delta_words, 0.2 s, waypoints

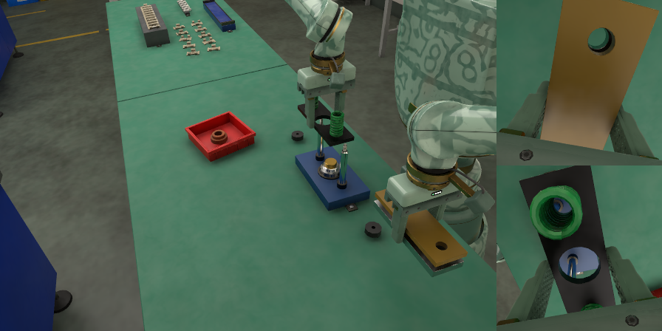R 129 481 753, -1 100 -1, -95 -1 -30, 56. L 242 534 463, 1 100 1, -95 1 -30, 56. Base. Camera 687, -5 62 78, 100 8 0

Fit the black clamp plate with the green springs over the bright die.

R right 23 down 4 away 20 tipaway 0 close 10 L right 1 up 4 away 1 tipaway 0 close 10 B500500500
